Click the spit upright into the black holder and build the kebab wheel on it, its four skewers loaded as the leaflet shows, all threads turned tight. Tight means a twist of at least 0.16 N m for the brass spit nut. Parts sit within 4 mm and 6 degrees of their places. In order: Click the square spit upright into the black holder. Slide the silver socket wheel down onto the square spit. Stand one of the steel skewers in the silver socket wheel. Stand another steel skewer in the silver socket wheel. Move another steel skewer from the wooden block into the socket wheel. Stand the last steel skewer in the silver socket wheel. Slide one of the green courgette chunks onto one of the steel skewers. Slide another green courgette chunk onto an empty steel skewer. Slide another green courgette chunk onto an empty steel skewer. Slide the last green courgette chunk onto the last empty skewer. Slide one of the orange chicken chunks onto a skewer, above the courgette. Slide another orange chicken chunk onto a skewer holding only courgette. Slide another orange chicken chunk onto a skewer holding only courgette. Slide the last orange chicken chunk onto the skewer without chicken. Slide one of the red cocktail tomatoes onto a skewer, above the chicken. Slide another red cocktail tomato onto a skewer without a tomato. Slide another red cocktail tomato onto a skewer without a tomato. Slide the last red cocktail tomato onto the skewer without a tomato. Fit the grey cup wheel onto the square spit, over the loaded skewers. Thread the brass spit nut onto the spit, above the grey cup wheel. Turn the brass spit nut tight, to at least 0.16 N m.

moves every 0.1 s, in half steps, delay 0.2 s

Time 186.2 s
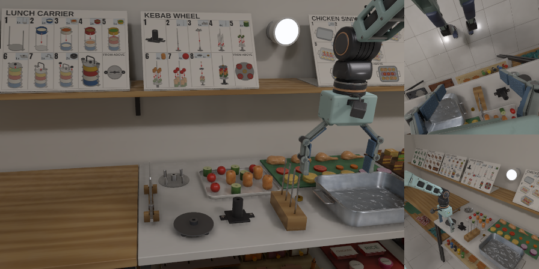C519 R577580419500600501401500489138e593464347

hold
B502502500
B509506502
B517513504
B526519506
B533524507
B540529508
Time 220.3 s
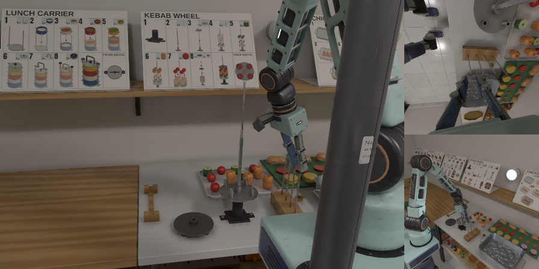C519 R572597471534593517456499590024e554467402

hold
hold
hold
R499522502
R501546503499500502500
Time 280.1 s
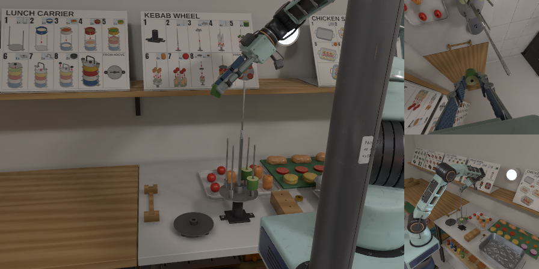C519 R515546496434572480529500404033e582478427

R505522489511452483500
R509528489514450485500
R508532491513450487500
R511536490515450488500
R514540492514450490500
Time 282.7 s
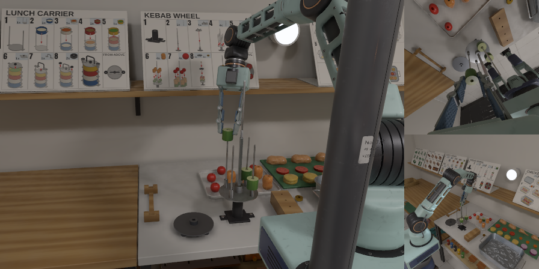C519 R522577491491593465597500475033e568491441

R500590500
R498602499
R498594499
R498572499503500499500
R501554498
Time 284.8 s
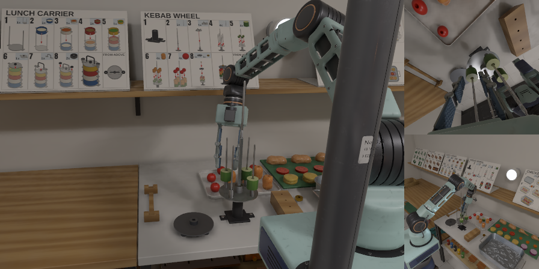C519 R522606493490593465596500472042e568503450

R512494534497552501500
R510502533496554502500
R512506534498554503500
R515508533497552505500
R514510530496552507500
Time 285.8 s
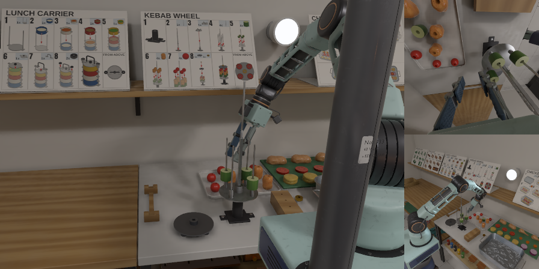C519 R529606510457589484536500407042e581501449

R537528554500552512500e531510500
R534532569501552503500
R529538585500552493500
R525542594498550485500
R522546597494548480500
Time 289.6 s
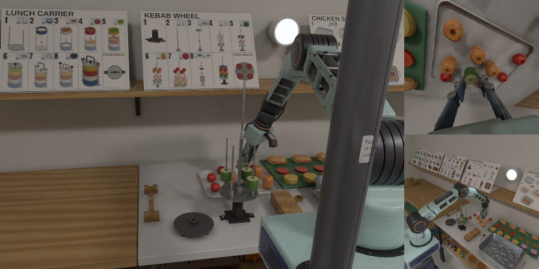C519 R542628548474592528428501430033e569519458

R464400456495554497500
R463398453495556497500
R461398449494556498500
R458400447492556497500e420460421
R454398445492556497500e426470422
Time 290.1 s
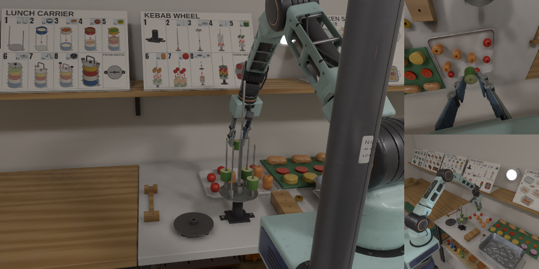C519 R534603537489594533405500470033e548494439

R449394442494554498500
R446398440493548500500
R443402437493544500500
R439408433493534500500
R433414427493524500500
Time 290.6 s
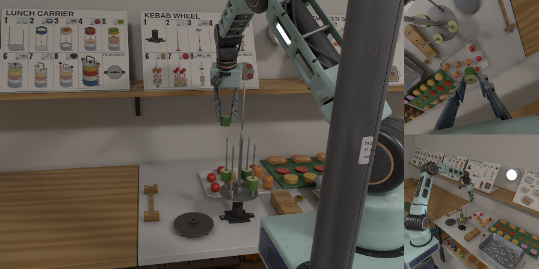C519 R520573520505596528402498522033e532484419

R438424415494514498500
R451436402
R493452396504510498500
R535466392509520496500
R568492396511530493500
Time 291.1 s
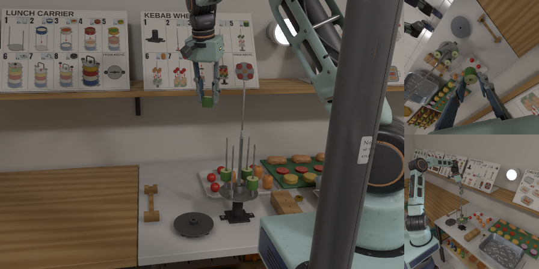C519 R505553498509597524407499538033e530476402

R580520411510538492500
R567556439507538493500
R549578460504532493500e486502481
R525568480502520494500
R507544493
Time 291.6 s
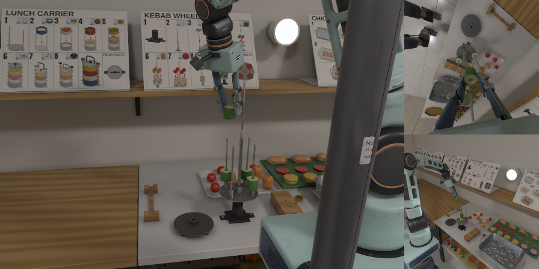C519 R522559475521593529422498563033e546465382

R504522498500502500500
hold
hold
hold
hold
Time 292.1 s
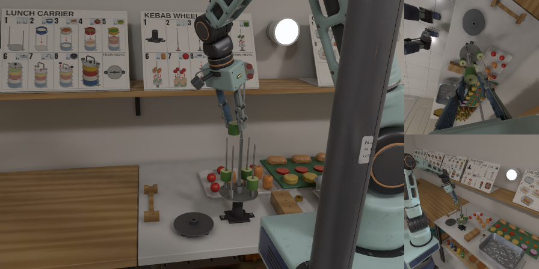C519 R525568473525593528426499568033e541466382

R498516499
R498532499
R500540500
R500538500
R500530500
R501524498
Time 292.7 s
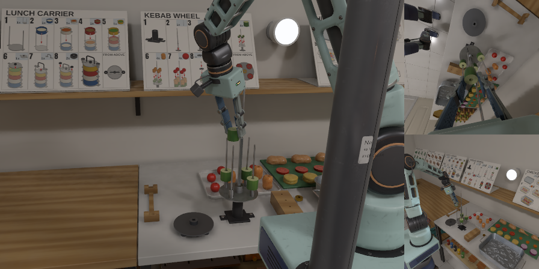C519 R524574473525593528426500568033e537468383

R500512500
hold
hold
hold
hold
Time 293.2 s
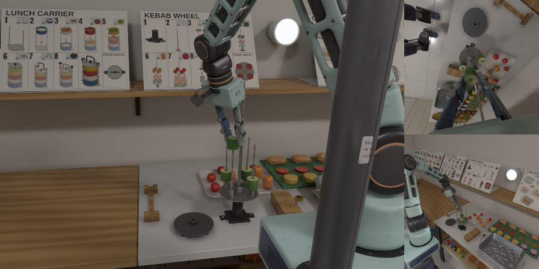C519 R524579473525593528426499568033e535469384

R500518500
R500540500
R499570502
R500590500
R500600500
R500594500
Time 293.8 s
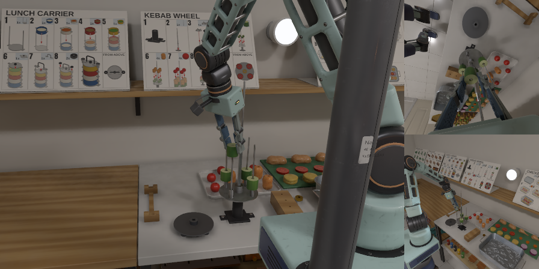C519 R524587473525593527426500568033e530472386

R500574500
R498554499
R500536500
R500524500
R500512500
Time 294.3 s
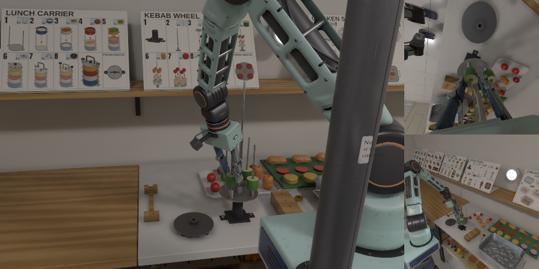C519 R524609473525593528426500568033e518482394

hold
hold
hold
R498500499500500500510
R498500499500500500508
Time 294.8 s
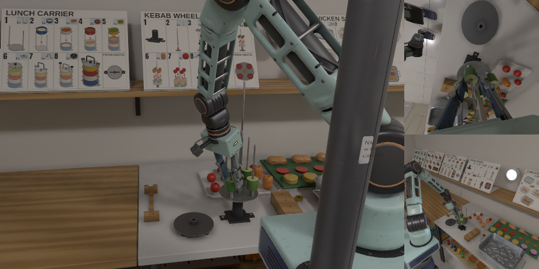C519 R524612474525593528426499568033e516483396

R500500500
hold
hold
hold
R494482494
R486462489500502500500
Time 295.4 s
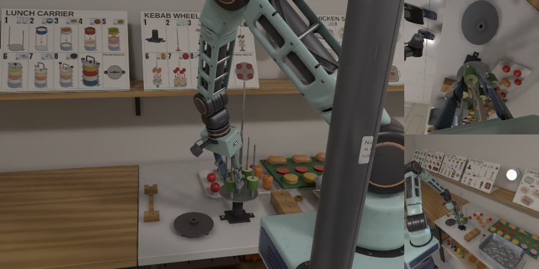C519 R524612473525593528426499568041e516483396

R466442479499514502500
R446436477500526500503
R425448507506524490500
R417464545516516479500
R439488582518502476500
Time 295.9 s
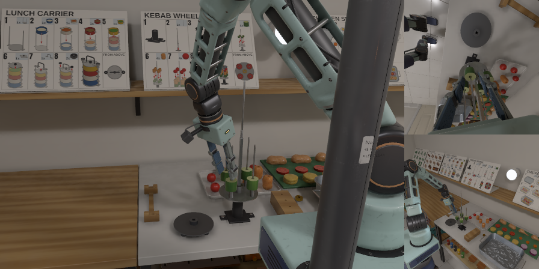C519 R517601470526593525433499574042e518480388

R471506605517492480500
R505522615513488487500
R524534615507488493500
R536542611504490498500
R544546606502492501500
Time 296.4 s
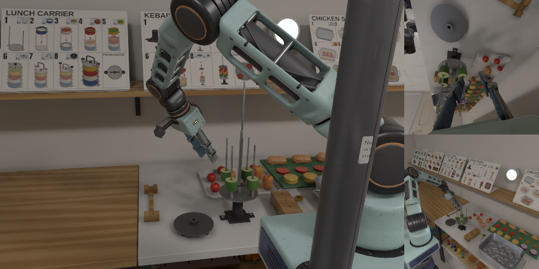C519 R505597488541584535435500576044e502498394

R548548599500494504500
R554552598498494506500
R555556596496494507500
R555558592496494507500
R550558582496496507500
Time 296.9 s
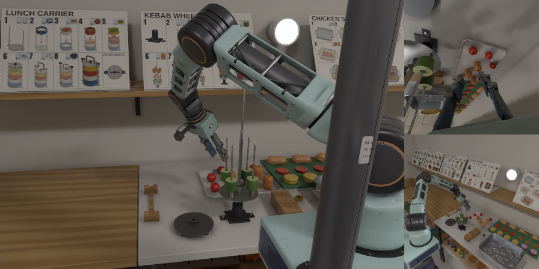C519 R515608516540583539430500572044e505509417

R543556567496496507500
R529544544
R516534524
R505518508
hold
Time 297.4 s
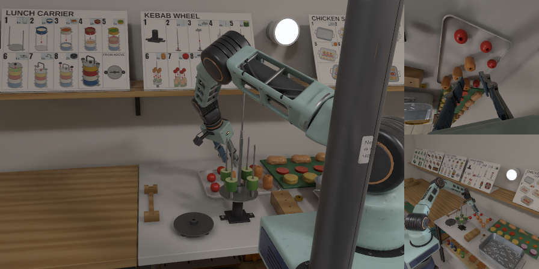C519 R528623538535586536428500569044e515521437

hold
hold
hold
R499516502
R499532502
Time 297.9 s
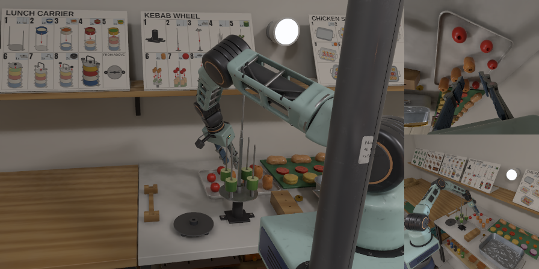C519 R529626539534586537428499569044e515523438

R500546500
R500546500
R500538500
R502528501
hold
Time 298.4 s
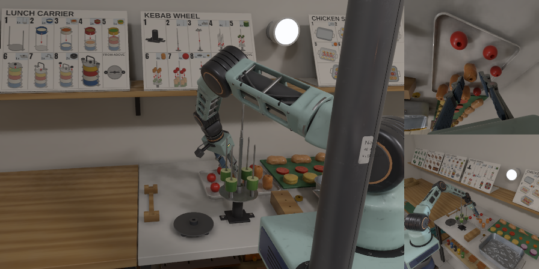C519 R529635539534586537428499569044e515529439

hold
R500500500
hold
hold
hold
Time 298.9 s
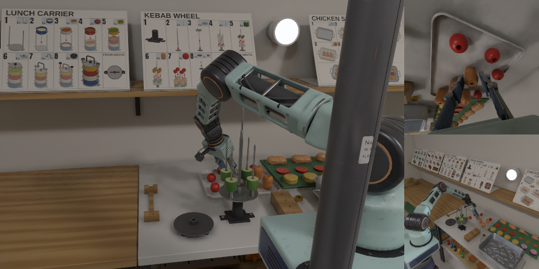C519 R529638539534586537428499569044e515531440

R500498500499500502488
hold
hold
hold
hold
R500502500500500500495
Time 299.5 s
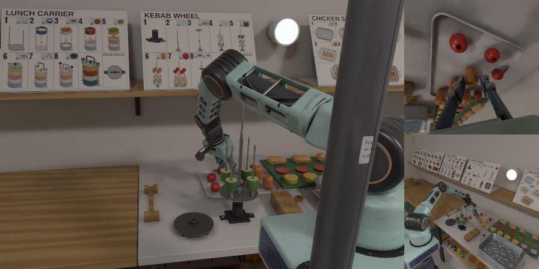C519 R529638539534587537428499569037e515531440

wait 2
R498480499
R498456496
R493422481498500503500
R486398465493500507500
R479388451489500510500
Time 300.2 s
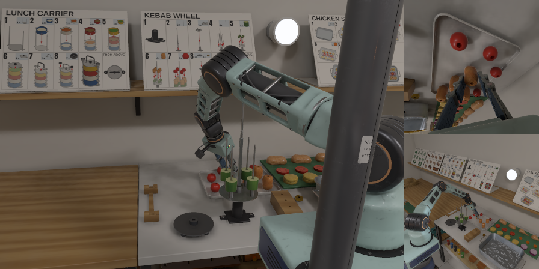C519 R528633539534587537428499569036e515527439

R475392442486500510500
R473400438486500510500
R471400437487500509500
R469400433487500509500
R468402430489502507500
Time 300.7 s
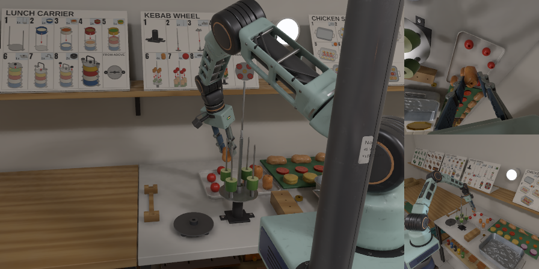C519 R523606526525592530427498569036e520502429

R469404426491504506500
R471408422492504505500
R477412417497506501500
R485418412500508496500
R503428402506508490500
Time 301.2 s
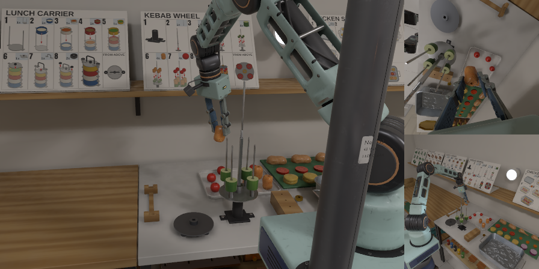C519 R516582508519595523428498569036e527483413

R521442400511510486500
R536462402515510481500
R543480414516510479500
R534498443511508483500
R519510470505504489500
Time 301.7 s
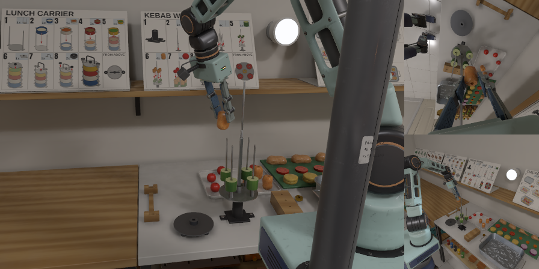C519 R518563481529592528433498575036e537469389

R509510489502502494500
hold
hold
hold
hold
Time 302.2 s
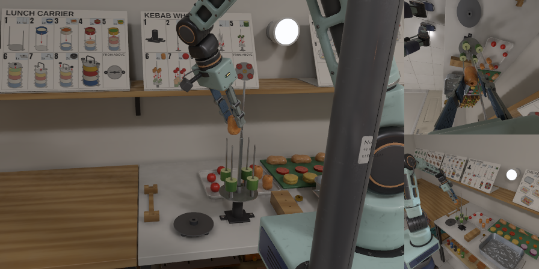C519 R523564472538587532436499577036e540467383

R498516499
R499532497e478508498
R498540499
R498538499
R500534500
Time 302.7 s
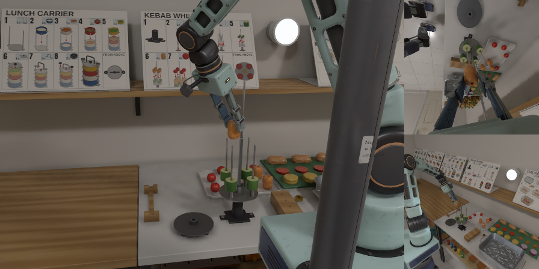C519 R523569472538587532436499577036e538468383

R500524500
hold
hold
R500500500
hold
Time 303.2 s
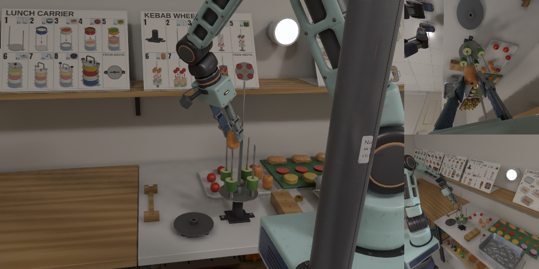C519 R523575472538587532436499577036e533470384

hold
hold
R500520500
R500546500
R500574500
R500592500
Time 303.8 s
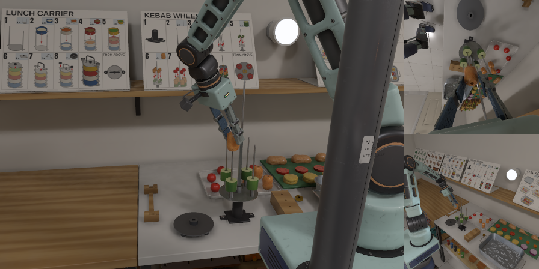C519 R523578472538587532436499577036e532470384

R501584498
R500566500
R501542498501500503500
R501528498
R498514499
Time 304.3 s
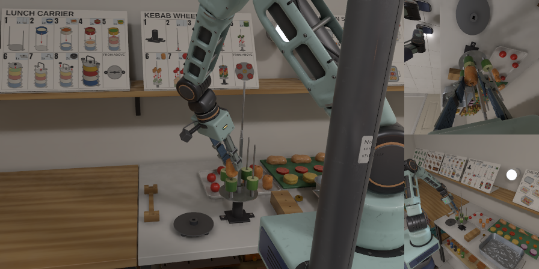C519 R523599472538587532436499577036e520479389

hold
hold
hold
hold
hold
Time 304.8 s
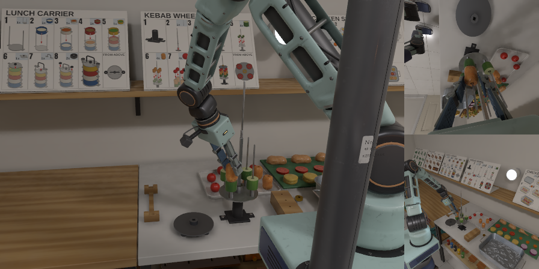C519 R523601472538587532436499577036e518480390

hold
R502502501500500500510
R502502501500500500508
hold
R500500500
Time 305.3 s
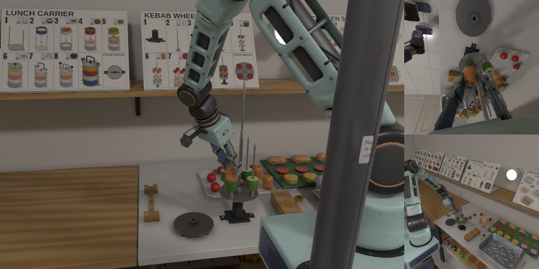C519 R523601472537587532436499577039e518480390

hold
hold
R492482495
R480464490500502500500
R454450497500514500500
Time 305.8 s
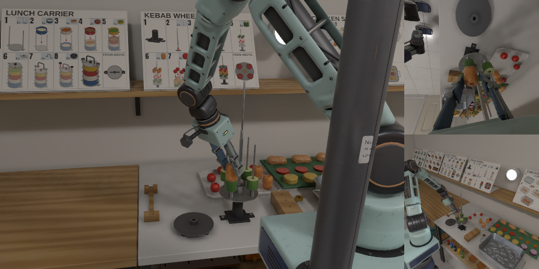C519 R523601472538587532436499577044e518480390

R434452518501526498500
R426472553502526497500
R442498584500518496500
R467520607499506497500
R497532612501494498500
